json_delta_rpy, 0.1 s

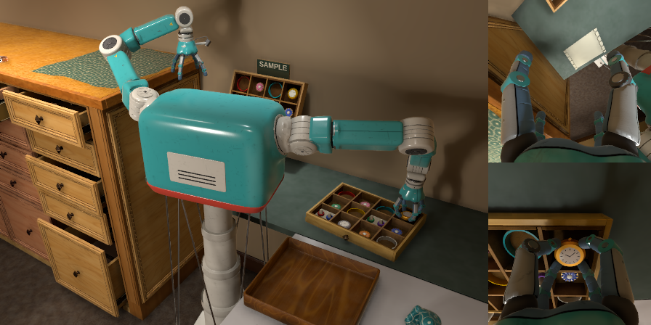R 304 -616 48, -1 1 -100, -89 -45 0, 40, tips 0 -26 123, 27 0 123, 0 28 123, -27 0 123. L 385 288 461, 0 0 -100, 0 -100 0, 126, tips 0 73 123, 73 0 123, 0 -73 123, -73 0 123. Base. Camera -1109 -564 1021, 80 33 -50, 37 -93 -2

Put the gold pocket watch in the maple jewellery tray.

{"right": {"position": {"x": 0.4, "y": 0.0, "z": -2.5}, "grip": 0.21}}
